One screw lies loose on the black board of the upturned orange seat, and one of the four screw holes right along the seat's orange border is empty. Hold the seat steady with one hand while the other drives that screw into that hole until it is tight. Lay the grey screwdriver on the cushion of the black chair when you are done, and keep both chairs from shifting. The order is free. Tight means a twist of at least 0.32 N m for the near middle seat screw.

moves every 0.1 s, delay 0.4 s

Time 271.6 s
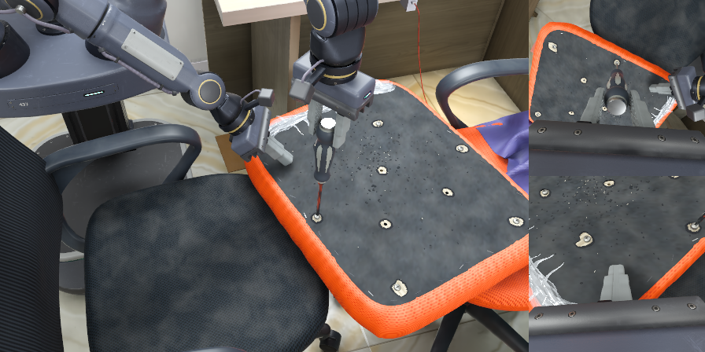C550 R509706433568573492488500401000e410611439 L521654399500600500429500570035e483575465

L499501501500557500500
L500501501500557500500
L500501501500558500500
L499501501500557500500
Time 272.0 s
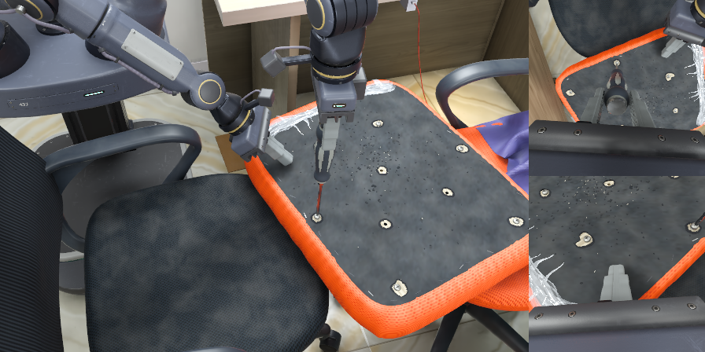C550 R509706433568573492488500401000e410611439 L521654399500600500503500600035e485576467

L499501501500557500500
L499501501500557500500
L499501501500557500500e511508504
L499501501500557500500
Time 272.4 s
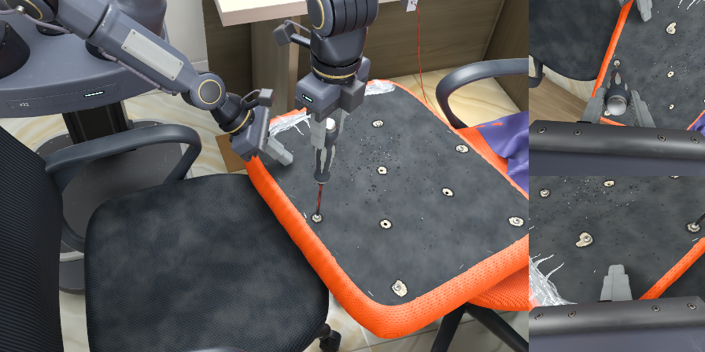C550 R509706433568573492488500401000e410611439 L521654399500600500575500566035e489579469

L499501501500556500500
L499501501500558500500
L499501501500558500500
L500500501500557500500
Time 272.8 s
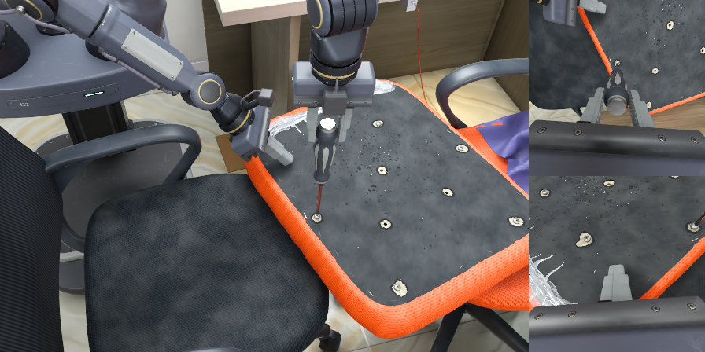C550 R509706433568573492488500401000e410611439 L521654399500600500600500501035e492581471

L500500501500557500500
L499500501500557500500e510509504
L499501501499557500500
L499500501499552500500
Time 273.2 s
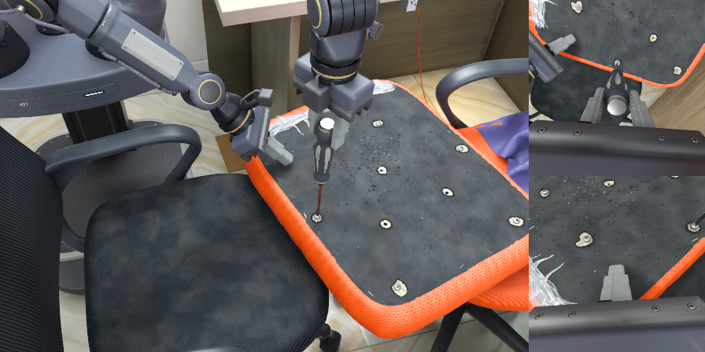C550 R509706433568573492488500401000e410611439 L521654399500600500562500422035e495583472

L499495501500526500500
L499490500500496500500
L499490500499468500500
L499494501500451500500
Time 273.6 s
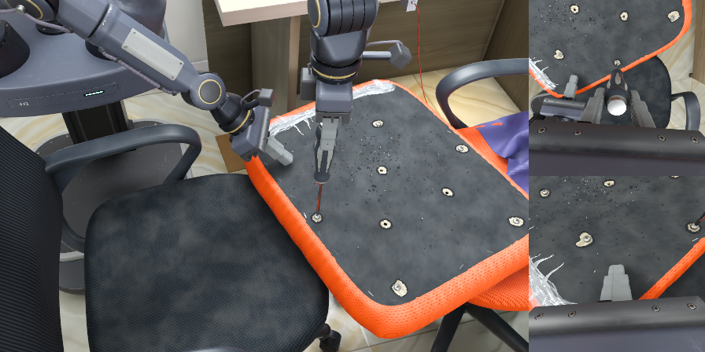C550 R509706433568573492488500401000e410611439 L521654400500600500486500401035e498586474

L499498501500444500500
L499498500500442500500e495496496
L499498501500442500500
L499499501500442500500
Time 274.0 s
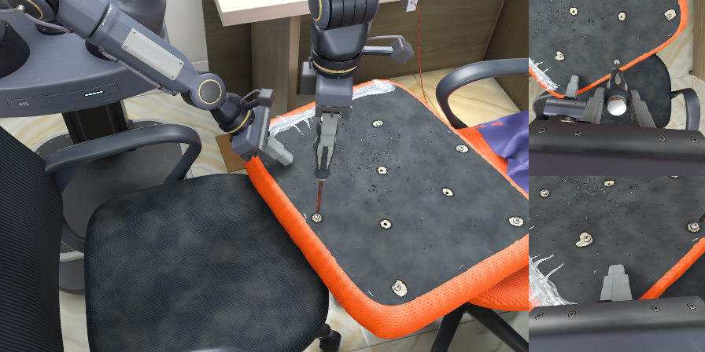C550 R509706433568573492488500401000e410611439 L521652400500600500501500400035e498585474

L499499501500442500500
L499498500500442500500
L499498501500441500500
L499498501500442500500e495498496
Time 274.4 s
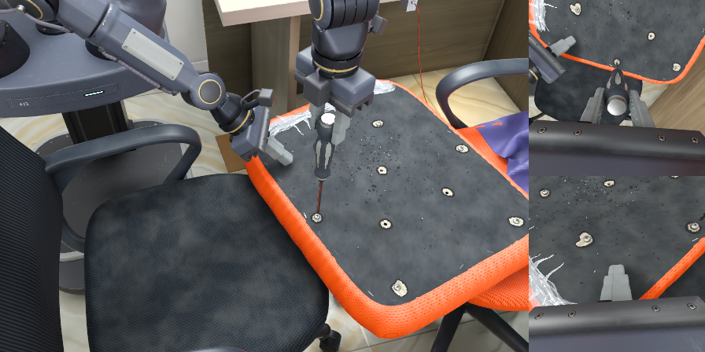C550 R509706433568573492488500401000e410611439 L521652399500600500575500433035e495582473

L499499501500442500500
L499499501500443500500
L498498500500443500500
L499498501500442500500
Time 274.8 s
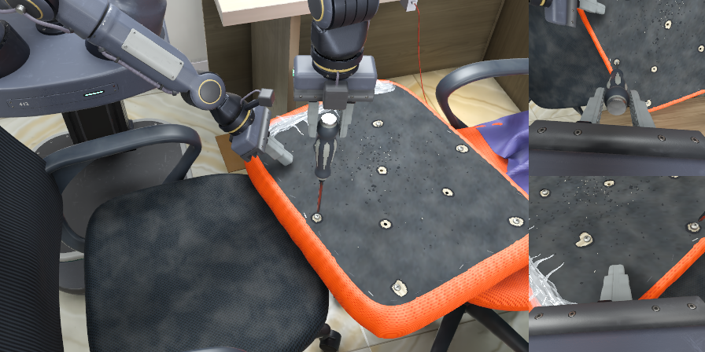C550 R509706433568573492488500401000e410611439 L521652400500600500599500511035e491579471

L499498501500442500500
L499498500500443500500
L499499500500442500500e496498496
L499499501500443500500
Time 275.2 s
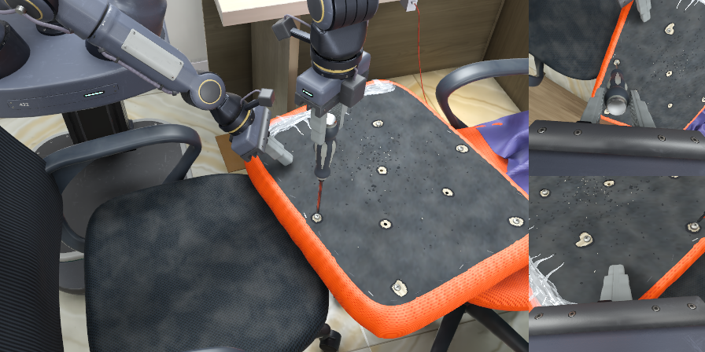C550 R509706433568573492488500401000e410611439 L521652399500600500559500581035e489578470

L499499501499442500500
L499498500499442500500
L499498501500442500500
L499499501500446500500
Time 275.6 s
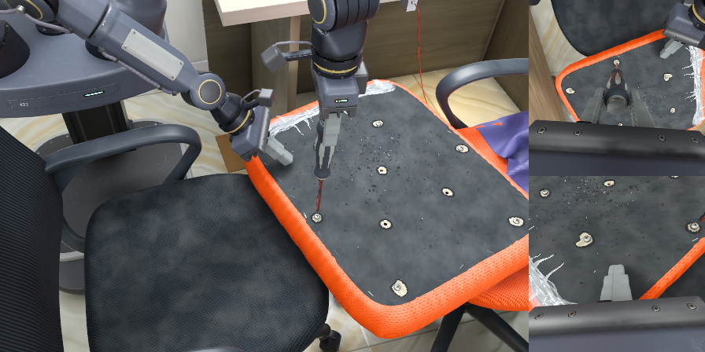C550 R509706433568573492488500401000e410611439 L521652399500600500480500598035e486576468

L499499501500466500500
L499498501500486500500
hold
hold
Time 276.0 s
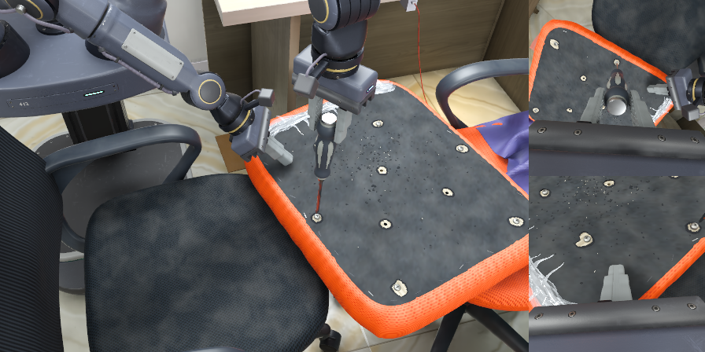C550 R509706433568573492488500401000e410611439 L521652400500600500414500551035e483575466

L499505500500492500500
L499510500500489500500
L499507501500511500500
L499501501500538499500e508505504
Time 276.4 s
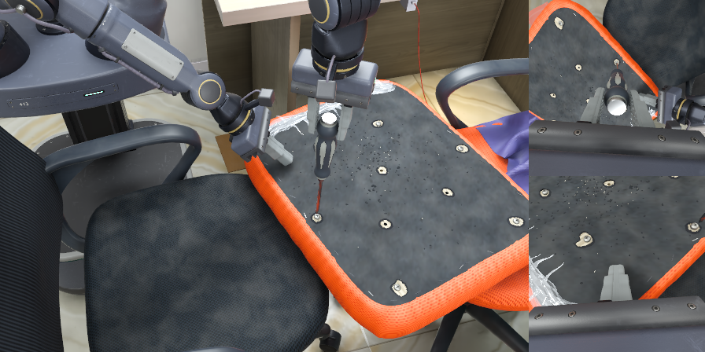C550 R509706433568573492488500401000e410611439 L521652400500600500405500532035e481574465

L499501501500553499500
L499501501500557500500
L500501501500558500500
L499501501500556500500
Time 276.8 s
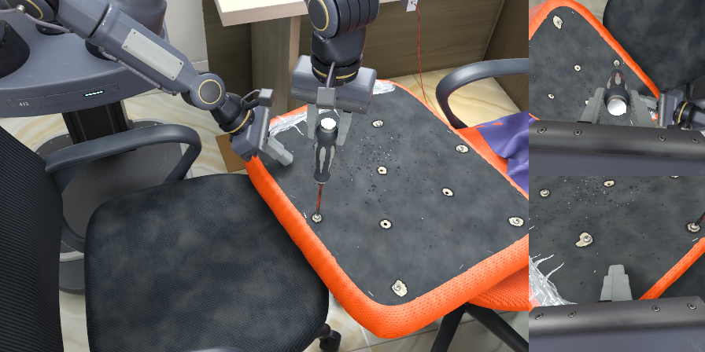C550 R509706433568573492488500401000e410611439 L521654399500600500408500538035e482575464

L499501501500556500500
L499501501500557500500
L499501501500557500500
L499501500500557500500e511506505
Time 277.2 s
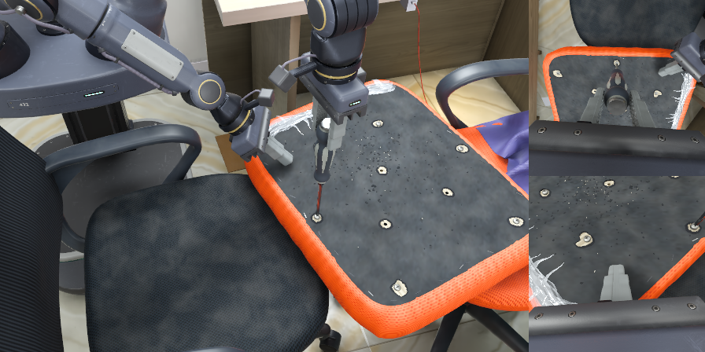C550 R509706433568573492488500401000e410611439 L521654400500600500463500593035e485576467

L499501500500557500500
L500500501500556500500
L499500501500556500500
L499501501500557500500
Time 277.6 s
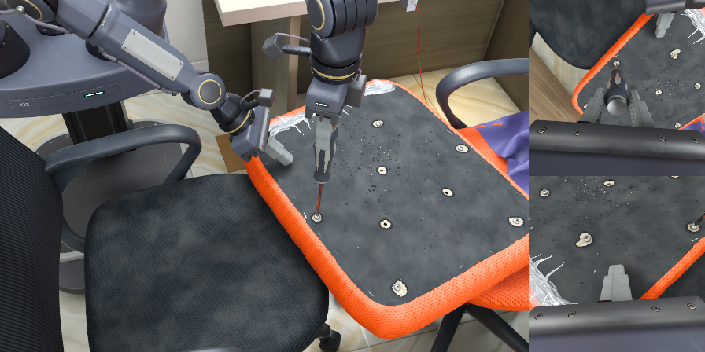C550 R509706433568573492488500401000e410611439 L521654400500600500543500590035e487578468

L499500501500556500500
L499500501500557500500
L499500501500556500500e510509504
L499500501500557500500
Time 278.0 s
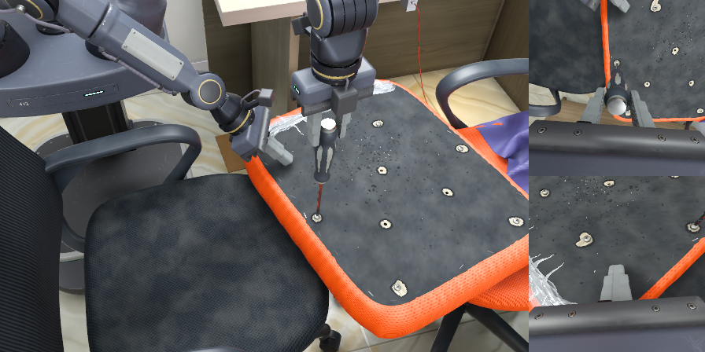C550 R509706433568573492488500401000e410611439 L521655399500600500595500532035e491580470

L499500501500556500500
L499500500500557500500
L499500501500555500500
L499500501500557500500
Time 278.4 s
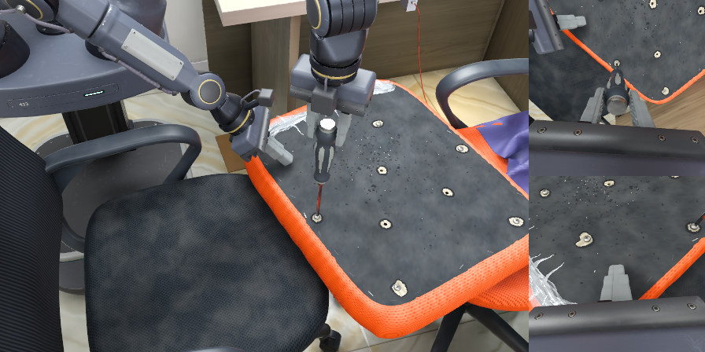C550 R509706433568573492488500401000e410611439 L521655400500600500588500453035e494582472

L499500501500557500500e509510503
L499499501500551500500
L499495501500525500500
L499490501500495500500
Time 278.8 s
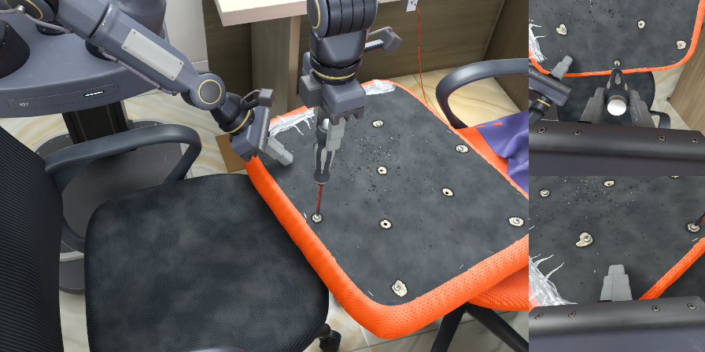C550 R509706433568573492488500401000e410611439 L521655399500600500526500403035e497584473

L499489500500467500500
L499494500500451500500
L499498500500444500500
L499498501500443500500
